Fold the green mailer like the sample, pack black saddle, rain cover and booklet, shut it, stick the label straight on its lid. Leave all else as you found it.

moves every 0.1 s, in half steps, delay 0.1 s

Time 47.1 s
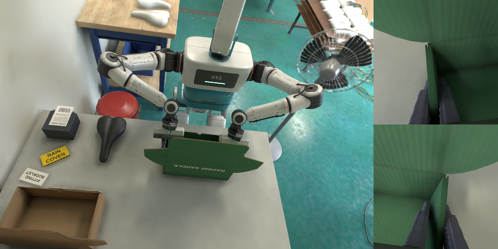C554 R504735360498577436400502505018e440661431 L576740355496579439400500505010e646655405

R490510500502502502491
hold
hold
R492510498
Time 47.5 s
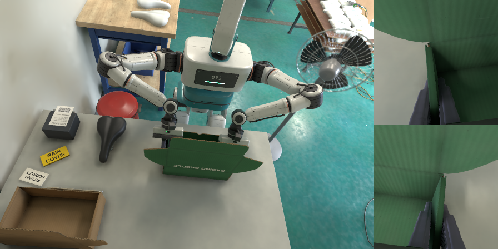C554 R503735360498577436400502506014e439661432 L576740355496579439400500505010e646655405

R492508498504500503493
R492504498
R496498499502500502495
R496496499502500502495
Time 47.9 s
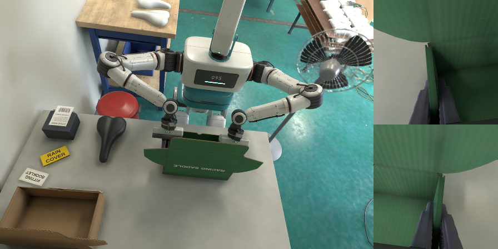C554 R503735360496577437400500506009e440660431 L576740355496579439400500505010e646655405

R498496498502500500495
hold
hold
R498516500502500498506
R500532498
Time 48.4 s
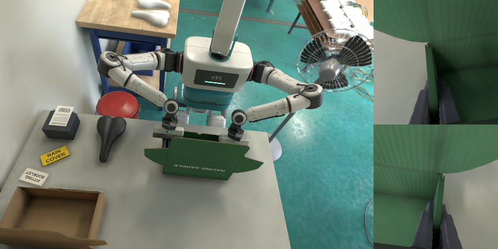C554 R503735360496577437400499506009e440661431 L576740355496579439400499505010e646655405

R500542500
R500554500e505518485
R498554498e503520486
R499542496496500499500e502518490
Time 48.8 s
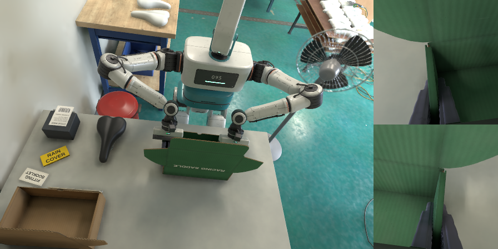C554 R503739360496579439400500506009e440661430 L576739355496579439400500505010e646655405

R499540494
hold
hold
R500536492490500500510 L501508494494500499526
hold
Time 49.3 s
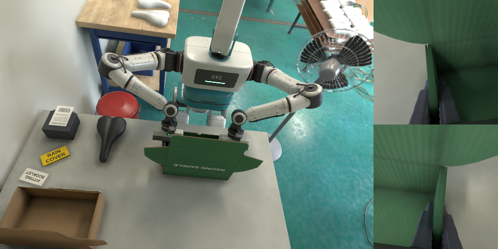C554 R503740361496580441400500506009e441661430 L576740355497579439400500505010e646655405

hold
hold
hold
hold
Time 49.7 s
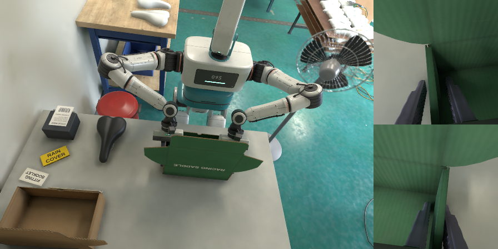C554 R504740361499580441400501504019e440661430 L576739355497579439400500505036e646655405

R487530491490504508516
R479524492490504520500
R473518492490504531507
R471516490489504534500
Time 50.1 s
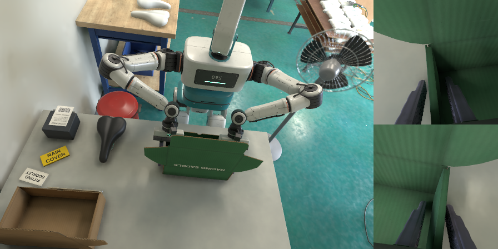C554 R501740361490581442401490504042e444659427 L577739355497579439400500505036e646655405

R475520491488504528500
R483526492490502518500
R487532493 L501510496
hold
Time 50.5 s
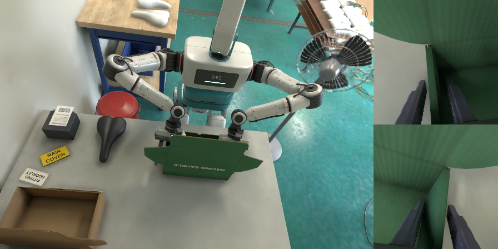C554 R499740361481579442402478503043e447658424 L577739355497579439400500505036e646655405

R489532492489504506500
hold
hold
R500496490486504489507e488506510 L507488497494502491514
R510462490485504474510e466500536 L510466500493502482517
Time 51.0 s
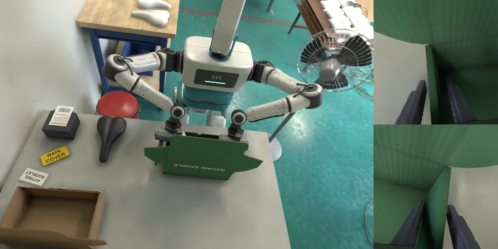C554 R500741361482580443402480503042e446658426 L577739355498579439400501505036e645653406

R513432498484504478500 L503440507493502493500
R512422511491502486505 L495426513497500505519
R510424512494500489500 L495426513500500512500e526466532
R503428513498500487505 L493430513500500510500
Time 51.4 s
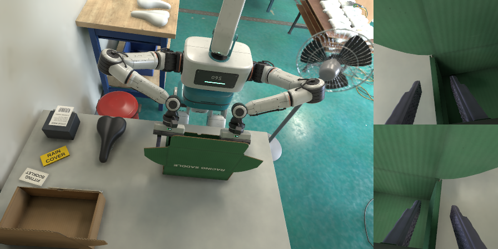C554 R502726361493578438400496506055e439655435 L577726357500578437400504506055e648646411

R478438518509500484500 L495444505496492507500
R449454520520500480510 L498462498493486503500
R420476522528498481500 L499482496
R401494527532496484508e458542567 L500494498498498500500
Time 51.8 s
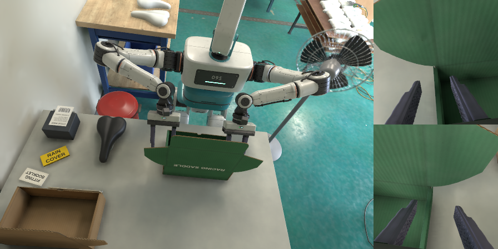C554 R495714366504584446401509506070e430660448 L576715358500576435400500500055e648642413

R395508526531496486500e468538557
R391518525529494490506
R389524522528494493500 L498502500
R389524522527494497504
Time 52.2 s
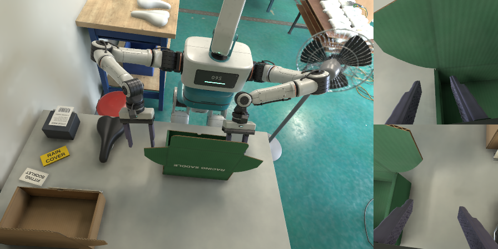C554 R471716371515593467402518505084e424668459 L577715358500576435400500500055e648642413

R389524522525494499500
R389526524525496499500
R387528526524496501500
R395526524524494503500e506492481 L500502500
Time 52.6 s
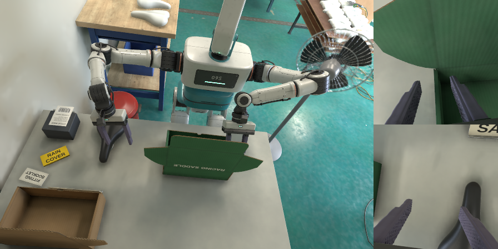C554 R446721377519597486402520505088e424671459 L576715358500576435400500500055e648642413

R429520516520494504500e509484475
R466512507513496505500
R489506502
hold
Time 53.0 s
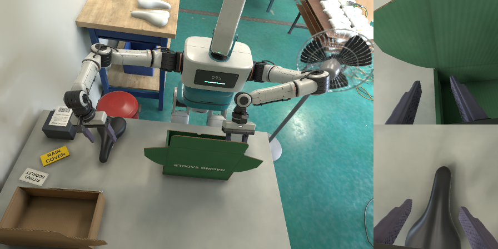C554 R433725380519598499402519504088e425669455 L577715358500576435400500500055e648642413

hold
hold
R500528498
R502554498500498502500
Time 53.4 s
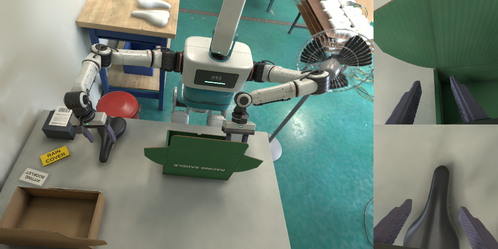C554 R433726380518598499402518504088e425670455 L576715358500576435400500500055e648642413

R504562499
R507554497
R506542499
R504532499500500500483
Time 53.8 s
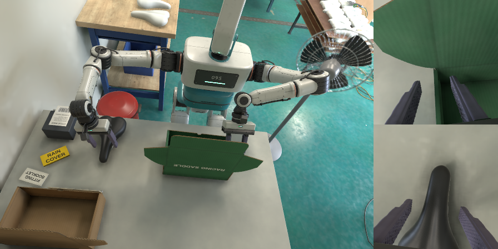C554 R434738380517599500401517503088e424673455 L576715358500576435400500500055e648642413

R504522499
R504512501
hold
R500502500
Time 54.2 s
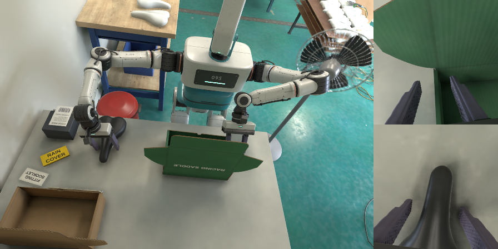C554 R435742380517599500401517503072e424674455 L576715358500576435400500500055e648642413

R500500500500500500493
R500500500
R500500500500500500460
R500500500500500500460
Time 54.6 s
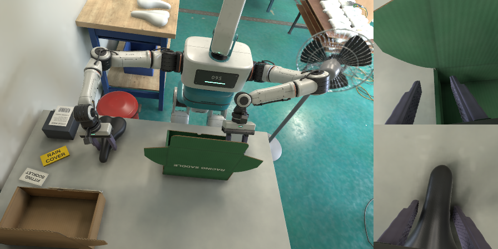C554 R435742380517599500401517503055e424674455 L576715358500576435400500500055e648642413

R500504500500500498490
R500504500500500498490
R500504500500500500490
R500504500500500500490
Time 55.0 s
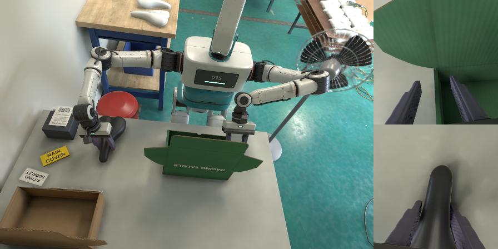C554 R435742380517599500401517503052e424674455 L577715358500576435400500500055e648642413

hold
hold
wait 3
R500482500
R500458500
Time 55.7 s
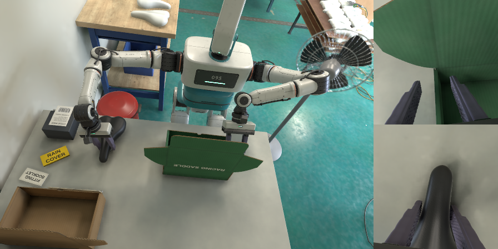C554 R435742380517599500401517503052e424674456 L577715358500576435400500500055e648642413

R502428500
R506410499502502500500e508470489
R532418502507512506500e511464484
R562440505510526512500e514462482
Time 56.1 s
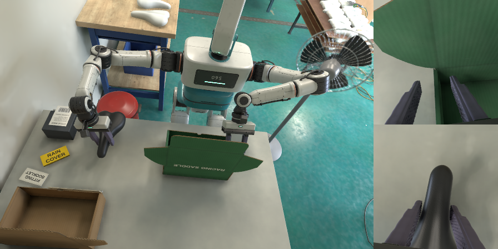C554 R436726380517599499402517505052e425669454 L576715358500576435400500500055e648642413

R589452504510532512500
R603458505506534509500
R611466504503536507500
R615472505501540504500e526460473
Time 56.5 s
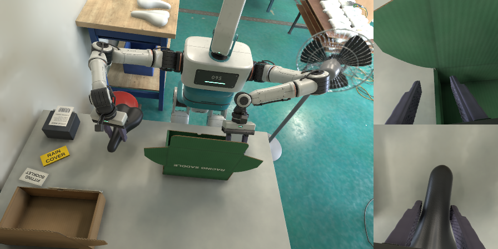C554 R456716381508600501405507530052e429661450 L576715358500576435400500500055e648642413

R618478502499544504500e533454468
R618482500499546504500e539454461
R619488496498550502500e546452456
R620492492496554501500e554450454
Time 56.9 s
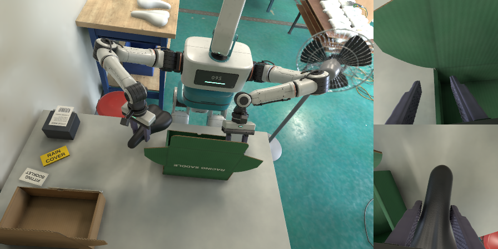C554 R482712381503600497420504560052e437650442 L576715358500576435400500500055e648642413

R621494488494556499500e565450452
R622492484492558498500e577450452
R619492479491562496500e587450454
R617490475491564494500e592454460
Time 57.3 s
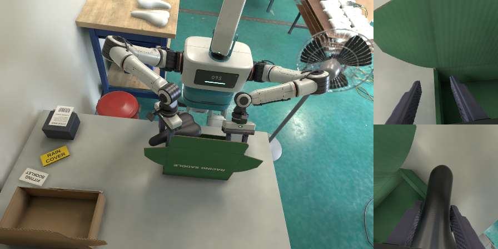C554 R508711378498600491454507589052e454639431 L576715358500576435400500500055e648642413

R610490471490566490500
R593492472488564487500
R557494481492544490500
R533496486494524491500 L489498506500502502500
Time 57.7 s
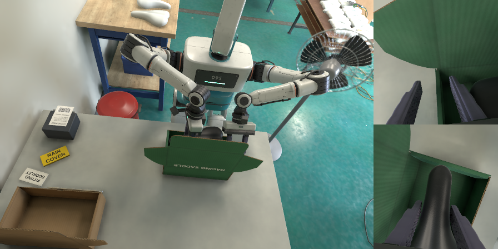C554 R528710373496599485498515599053e470632426 L579715357501576435400500498050e649643413

R521496488494514491500
R517494487494512491500
hold
hold
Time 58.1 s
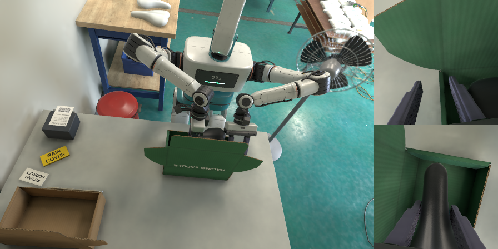C554 R529710374496599484501516599053e470632426 L579715356501575434400499498050e649643414

L507496516
L535492519
L554490517e552502533
L563490513e557504540
